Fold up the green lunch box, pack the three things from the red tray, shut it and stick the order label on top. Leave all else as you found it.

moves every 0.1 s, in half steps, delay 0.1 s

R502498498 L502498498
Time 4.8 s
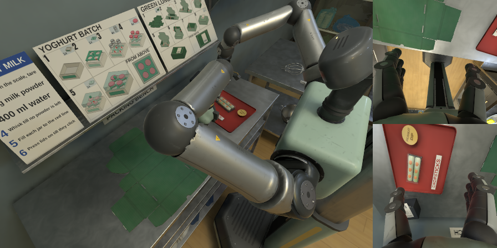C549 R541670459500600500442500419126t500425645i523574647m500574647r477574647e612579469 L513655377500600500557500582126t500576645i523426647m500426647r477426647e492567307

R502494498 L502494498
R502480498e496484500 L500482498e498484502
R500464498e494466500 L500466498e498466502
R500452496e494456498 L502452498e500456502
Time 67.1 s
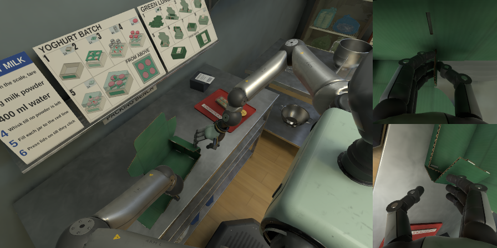C549 R511694384453588506412453511045t500468645i523531646m500531646r477531646e594601426 L456709346455580540434501425000t500510645i523493647m500494647r477497645e448607268

R469516454500502500500
R472514464
R478512475500498500500i500500501e459502489
R483510485500492498500e475502492
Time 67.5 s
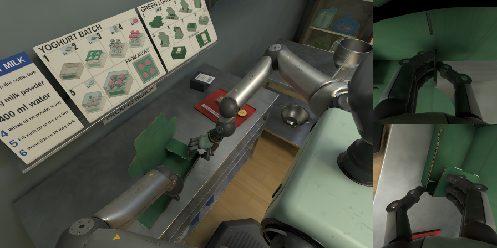C549 R505698374454588506412453512046t500467645i523531646m500531646r477531646e582604423 L456709346455580540434500425000t500510645i523493647m500494647r477497645e448607268

R486508495500488498500e492504497
R490508501500484498500i500499500
R494504506500478500500
R501504508500472500500
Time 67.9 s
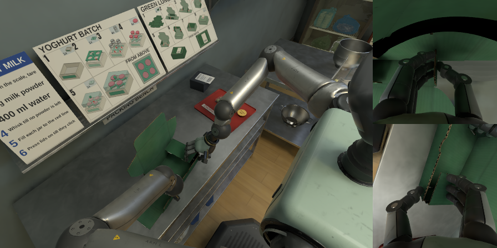C549 R502699374454589502411454502046t500467645i523531647m500531646r477532646e582604424 L456709346455580540434501425000t500510645i523493647m500494647r477497645e448607268

R503504510500470502500
R501504510500474502500
R500504506500484500500t500500501r500499501
Rr500498501
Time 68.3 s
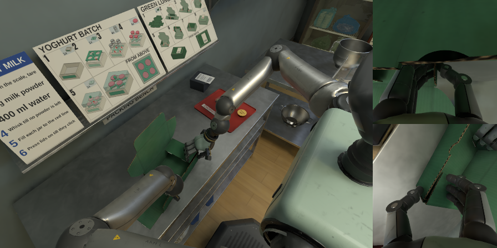C549 R502700375454588493413453485046t500467645i523531647m500531646r477532646e588605425 L456709346455580540434500425000t500510645i523493647m500494647r477497645e448607268

hold
Rr500498500
hold
R500506498500500498500
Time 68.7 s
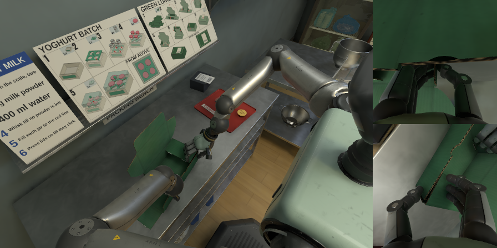C549 R502700375454589492413453484046t500467646i523531647m500531646r477532647e588605425 L456709346455580540434501425000t500510645i523493647m500494647r477497645e448607268

R500514498500498494500t500501499 Lr500510495
R498518498499498492500
R498518496501500492500
R498516498501502490500r500498499
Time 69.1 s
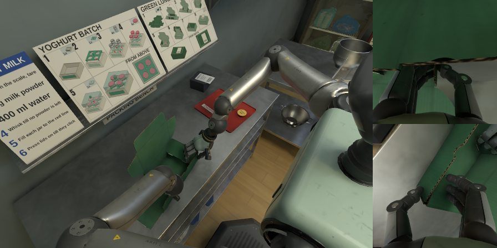C549 R501703375458590492411457482046t500467645i523531647m500531646r477531647e584605424 L456709346455580540434500425000t500510645i523493647m500494647r477497645e448607268

R500518500501500488500
R500518502503500488500
R502518502503500486500
R502510502e475494492
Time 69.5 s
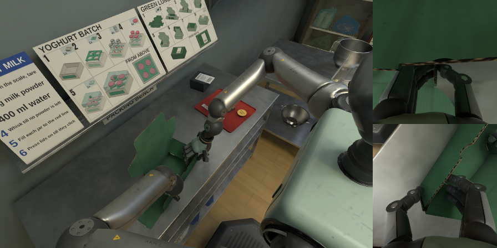C549 R501706375464593493409463482046t500468645i523531647m500531646r477531646e579605423 L456709346455580540434501425000t500510645i523493647m500494647r477497645e448607268

hold
hold
Rr500497500
Rt500498500i500502499m500502500r500499500
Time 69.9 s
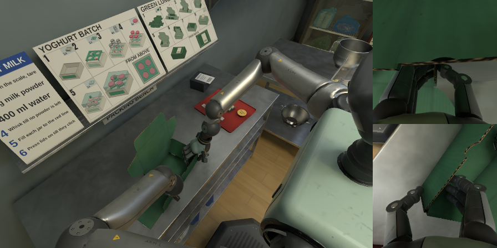C549 R501707375468594494407467482046t500468645i523531647m500531646r477532646e577605422 L456709346455580540434501425000t500510645i523493647m500494647r477497645e448607268

R502500502502500494500t500497500m500503500r500500501
R504500504503500488500t500498500m500502500
R506500506503498486500t500496500i500504500m500504500r500502500
R506500506501498486500t500498500i500502500m500502500r500501500
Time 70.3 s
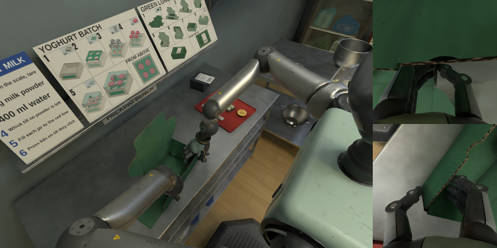C549 R502707376474597495406474480050t500465645i523533646m500533646r477534647e573603420 L456709346455580540434501425000t500510645i523493647m500494647r477497645e448607268

R506500506501496488500t500495500i500505500m500505500r500504499
R506498508501492490500t500498500i500502500m500502500r500501500 Lt500486494i500512494m500502500r500511494
R508498507503488492500t500495500i500504500m500504500r500504500
R507498510503484492500t500498500i500502500m500502500r500501500
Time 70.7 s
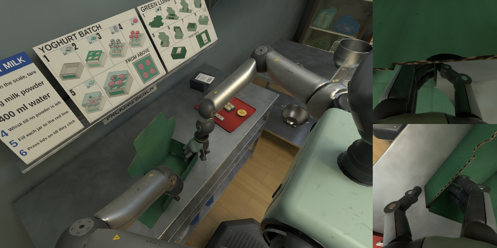C549 R503707377481598496405481475057t500462645i523537646m500536646r477538647e571602419 L456709346455580540434501425000t500510645i523493647m500494647r477497645e448607268

R503500516503472492500t500497500i500503500m500503500r500502500
R497500522503460492500t500499500i500500501m500500501r500499500
R494498524503452492500r500498500e479482489
R492498525502450494500t500502500i500498500m500498500r500500501e477476487
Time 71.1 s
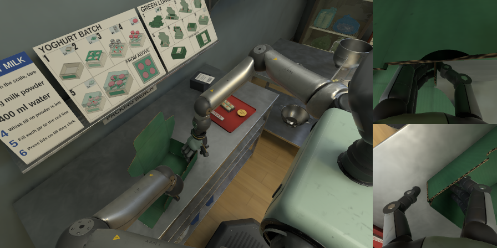C549 R503707381488599495413487452061t500460645i523539647m500539647r477541646e568600418 L456709346455580540434500425000t500510645i523493647m500494647r477497645e448607268

R489500523502450496500t500501500i500500499m500500499r500499500e481488489
R485500521502452498500t500506500i500497500m500497500r500497500e481494489
R487500515500456500500i500498500m500498500e483494491
R487498513500462500500t500506500i500497500m500497500r500496500e483490491
